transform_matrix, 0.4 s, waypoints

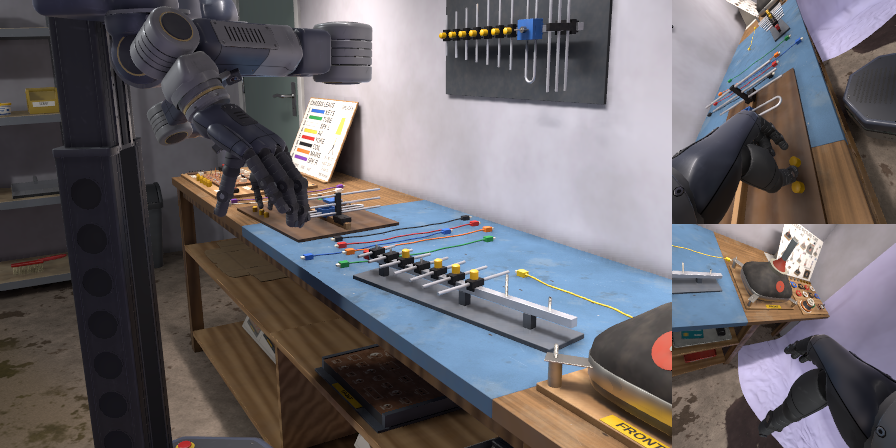R 291 -459 264, 0 0 -100, 94 -34 0, 96, tips 15 -12 123, 21 106 124, 4 106 125, -13 107 122, -28 104 102. L 89 563 46, 3 -3 -100, -74 67 -4, 14, tips 15 -26 125, 16 -68 125, 7 -43 74, -10 -40 66, -21 -39 60. Base. Camera 464 -1270 452, -9 97 -24, 100 9 -4
right matrix: 0.339 0.941 -0.004 0.291 0.941 -0.339 0.002 -0.459 0.001 -0.004 -1.000 0.264; gripper: 0.096; thumb: 0.015 -0.012 0.123; index: 0.021 0.106 0.124; middle: 0.004 0.106 0.125; ring: -0.013 0.107 0.122; little: -0.028 0.104 0.102
left matrix: -0.671 -0.741 0.030 0.089 -0.742 0.670 -0.032 0.563 0.004 -0.043 -0.999 0.046; gripper: 0.014; thumb: 0.015 -0.026 0.125; index: 0.016 -0.068 0.125; middle: 0.007 -0.043 0.074; ring: -0.010 -0.040 0.066; little: -0.021 -0.039 0.060
base: 0.000 0.000 0.000

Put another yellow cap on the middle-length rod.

right matrix: 0.339 0.941 -0.003 0.291 0.941 -0.339 0.003 -0.459 0.002 -0.004 -1.000 0.264
left matrix: -0.671 -0.741 0.029 0.089 -0.742 0.670 -0.033 0.559 0.005 -0.044 -0.999 0.030; thumb: 0.016 -0.026 0.124; index: 0.015 -0.067 0.125
